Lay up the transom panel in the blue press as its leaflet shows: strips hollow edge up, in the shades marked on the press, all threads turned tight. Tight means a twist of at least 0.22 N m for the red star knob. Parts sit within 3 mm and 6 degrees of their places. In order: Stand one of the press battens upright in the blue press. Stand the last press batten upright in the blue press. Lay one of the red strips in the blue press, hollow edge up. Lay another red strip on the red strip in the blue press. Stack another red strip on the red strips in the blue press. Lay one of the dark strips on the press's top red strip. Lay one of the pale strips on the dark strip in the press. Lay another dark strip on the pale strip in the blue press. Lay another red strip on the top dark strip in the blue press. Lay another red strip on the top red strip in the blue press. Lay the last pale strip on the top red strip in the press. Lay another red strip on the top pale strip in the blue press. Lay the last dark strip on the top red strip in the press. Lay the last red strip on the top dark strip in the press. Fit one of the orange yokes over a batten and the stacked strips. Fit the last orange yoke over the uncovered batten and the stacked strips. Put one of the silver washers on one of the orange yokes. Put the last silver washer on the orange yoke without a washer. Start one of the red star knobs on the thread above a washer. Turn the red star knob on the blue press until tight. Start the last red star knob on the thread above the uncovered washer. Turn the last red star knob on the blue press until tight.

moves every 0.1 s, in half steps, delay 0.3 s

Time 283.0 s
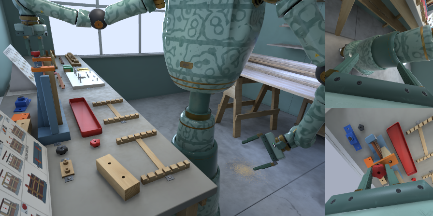C523 R358541485499600500599501516036e425500509 L600632431425562524477443579110e632529399

hold
R503498500500500500500
hold
hold
hold
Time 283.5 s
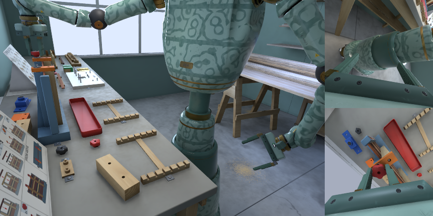C523 R358541485499600500600501506036e426500509 L600632431425562524477443579110e632529399

R503500500500454500513
R502500497500410500500
R502500497501390498500
R501500498501390498500
R500500500500392500500
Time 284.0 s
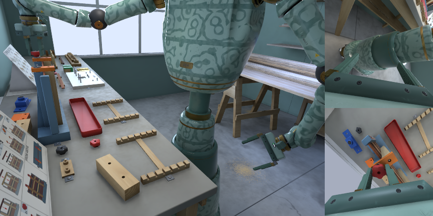C523 R358541485499600500599501517045e426500510 L600632431425562524477443579110e632529399

R500500500500392500500
R502498501500392500500
R502498501501392498500
R499500502501392498500
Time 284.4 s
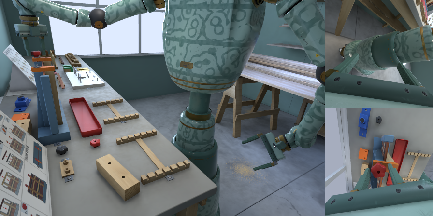C523 R359541484499600501557500582049e425500510 L600632431425562524477443579110e632529399

R500500500500392500500
R500498500500390500500
R502498501500392500500
R500500500500394500500
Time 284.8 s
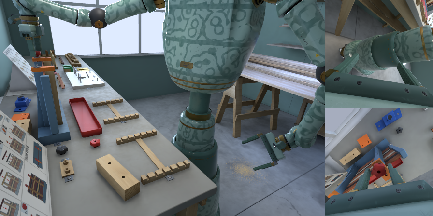C523 R359541484500600501482499598049e425499510 L600632431425562524477443579110e632529399

R500500500500392500500
R500500500500390500500
R500498500500392500500
R500500500502394501500
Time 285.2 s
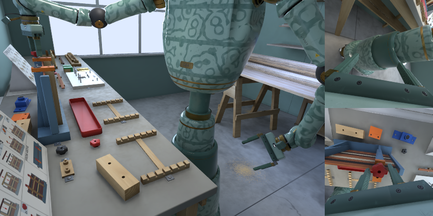C523 R359541484499600500417499556049e425499511 L600632431425562524477443579110e632529399

R500500500502392501500
R502500501500390500500
R500498503501390498500
R499498502500392500500
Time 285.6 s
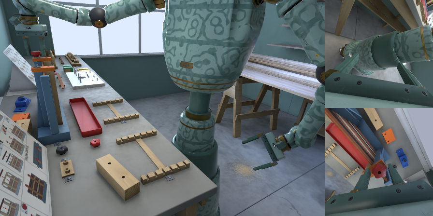C523 R359541484499600500402499481049e425498512 L600632431425562524477443579110e632529399

R500498500500392500500
R500500500500392500500
R500500500500392500500
R501498498500392500500
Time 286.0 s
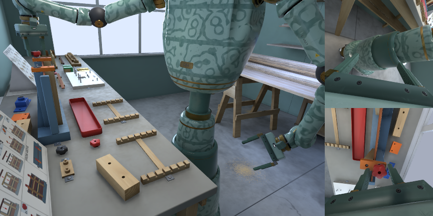C523 R359541484500600500445500416049e425498512 L600632431425562524477443579110e632529399

R501498498500392500500
R500500500500392500500
R499500502500396500500
R500498500500414500500
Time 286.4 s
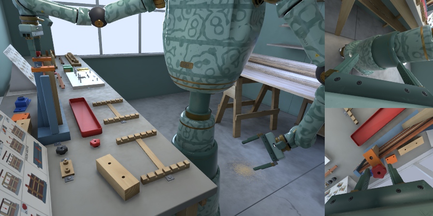C523 R359541484500600501521501402049e425498512 L600632431425562524477443579110e632529399

R500498500500438500500
R500500500500466500500
hold
hold
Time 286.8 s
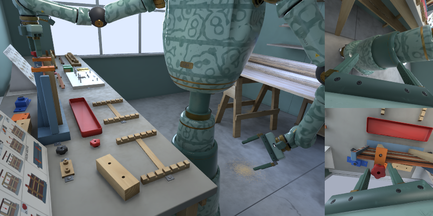C523 R359541484500600501581501441049e425498512 L600632431425562524477443579110e632529399

hold
R500498500500502500460
R500498500500508500460
R502500501500544500460
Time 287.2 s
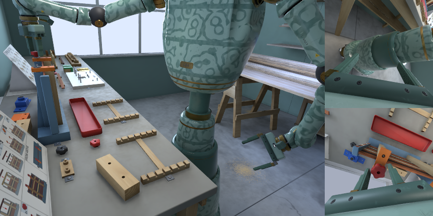C523 R359541484500600501589501454049e425497512 L600632431425562524477443579110e632529399

R503500500499584502490
R503500500499606502490
R503500500500610500490
R503500500500610500500
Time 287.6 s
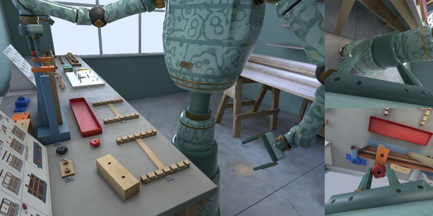C523 R358541485499600501577501436036e425497512 L600632431425562524477443579110e632529399

R503500500500608500500
R503500500500608500500
R503500500500610500500
R503500500500610500500e502506494
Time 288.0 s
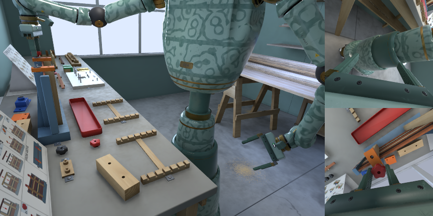C523 R359541484499600500509501400036e425498512 L600632431425562524477443579110e632529399

R503500500500610500500
R503500500500610500500
R503500500499608502500
R502500501499608502500
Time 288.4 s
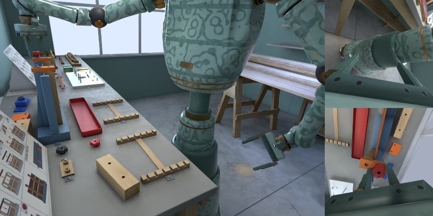C523 R359541484499600501435500424036e425498512 L600632431425562524477443579110e632529399

R503500500499608502500
R503500500499610502500
R503500500499610502500
R503500500499610502500
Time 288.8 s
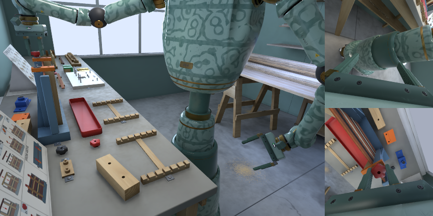C523 R358541484500600501400500491036e425498511 L600632431426562524477443579110e632529399

R503500500499610502500
R503500500499608502500
R504500501499610502500
R504500501500610503500
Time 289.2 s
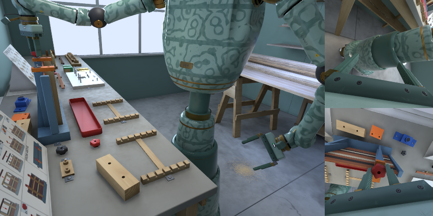C523 R358541484500600501424500565036e425498511 L600632431426562524477443579110e632529399

R504500501502610501500
R504500501500608500500
R504500501500608500500
R504500501500610500500
